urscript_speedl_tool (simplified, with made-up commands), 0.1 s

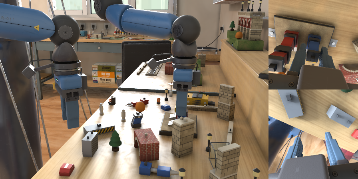R -166 269 631, 0 100 -1, 44 0 -90, 50. L 136 271 708, 0 100 0, -21 0 -98, 31. Base. Camera 1138, 0 29 96, 100 0 0

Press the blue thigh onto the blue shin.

right: speedl(in_tool([0.000, 0.000, 0.000, 0.00, 0.00, 0.00]), a=5)
right: rq_move(120)
left: speedl(in_tool([-0.035, -0.002, -0.156, 0.00, -0.01, -0.14]), a=5)
left: rq_move(172)
set_base([0.000, 0.000, 0.00])
